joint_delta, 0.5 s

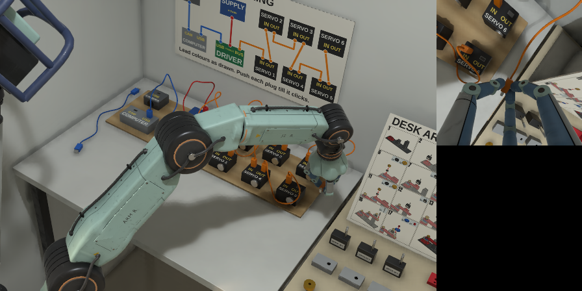R joints 37 26 64 20 68 43, 553 -320 100, 27 3 -96, 9 -100 0, 9, tips 0 -17 146, 7 7 144, -8 7 143. Torso joints 55. Base. Camera -564 -673 1152, 66 40 -64, 56 -83 5

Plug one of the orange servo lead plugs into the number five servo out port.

R559438709570439188491t500508496i497495497m503496498 B500500500
